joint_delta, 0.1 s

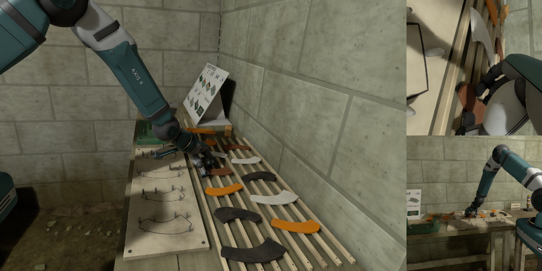R joints 66 42 107 -19 -48, 295 -578 9, -27 -49 -82, 87 -50 1, 17, tips 17 23 106, 18 67 108, 6 44 74. Torso joints 566. Base. Camera -382 -397 425, 90 -20 -38, -19 -98 5

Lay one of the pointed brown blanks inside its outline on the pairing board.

R504501480545550497t501503500i500499500m500500500 B500500500
